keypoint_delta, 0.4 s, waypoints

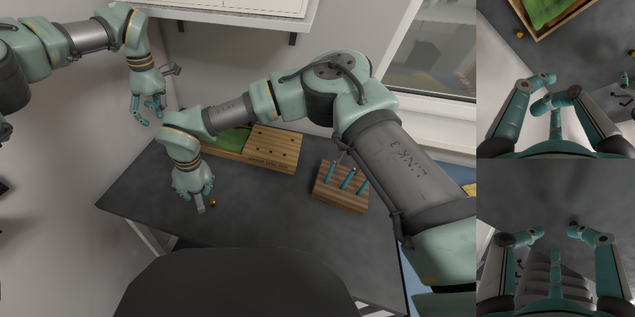R -110 507 315, 0 100 0, 99 0 -16, 41, tips 0 -29 147, 24 14 147, -25 14 147. L -238 385 526, 0 100 0, 95 0 -33, 35, tips 0 -28 103, 7 -4 147, -36 -20 146. Base. Head -1 47. Camera 565, 0 74 68, 100 0 0

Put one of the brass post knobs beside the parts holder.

R537496514496500499505500498t500500500i500500500m500500500 L501500500495500502503500499t500500499i500500500m500499501 B500500500
